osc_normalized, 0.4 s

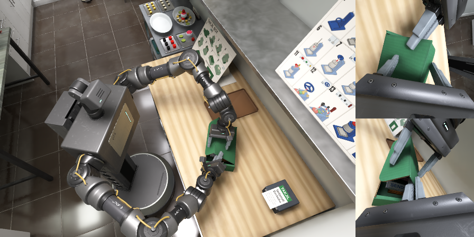R 608 18 158, 25 90 -35, 70 8 71, 5. L 592 64 159, -10 -35 -93, -99 -10 14, 82. Base. Camera 582 -426 1183, -19 51 -84, 97 22 -9

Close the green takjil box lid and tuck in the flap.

[0.003, 0.000, -0.030, -0.004, 0.000, 0.009, 0.34, 0.038, 0.006, -0.026, -0.005, 0.000, -0.003, -0.48, 0.000, 0.000, 0.000]
